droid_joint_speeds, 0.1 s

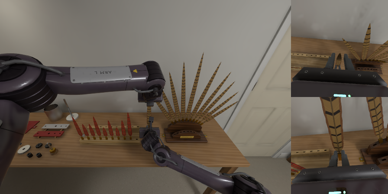R joints 42 23 -71 95 25 -66 -131, 636 -23 117, 86 0 -50, 0 -100 0, 11. L joints 120 7 -107 83 -69 -13 166, 642 -22 321, 71 0 -71, 0 -100 0, 28. Torso joints 698. Base. Head 0 31. Camera 146 -1 651, 85 0 -53, 0 -100 0

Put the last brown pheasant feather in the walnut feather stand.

[0.13, -0.07, -0.01, -0.15, -0.11, -0.10, -0.10, 0.94, 0.06, 0.13, 0.11, 0.42, -0.18, -0.08, 0.27, 0.74, 0.000, 0.000, 0.000, 0.00, 0.00, 0.00]
